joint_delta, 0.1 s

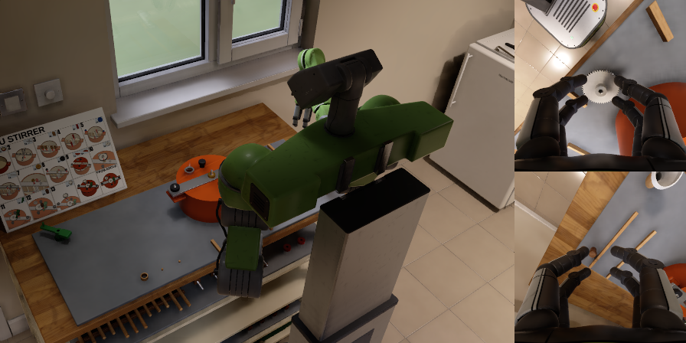R joints 22 26 66 19 125 142 -27, 581 -403 201, 0 0 -100, -63 78 0, 30, tips 19 -23 147, 18 23 147, -18 23 147, -18 -23 147. L joints -39 -33 81 58 130 135 33, 364 -31 69, 0 0 -100, 71 71 -1, 38, tips 18 27 146, 18 -27 147, -18 -27 147, -18 27 147. Torso joints 728. Base. Camera -630 734 1367, 60 -47 -65, -57 -82 7

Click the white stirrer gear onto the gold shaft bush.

R500496496506504495504500i500500500m500500500r500500500 L501501491490522468521499t500500500i500500500m500500500r500500500 T504 B500500500
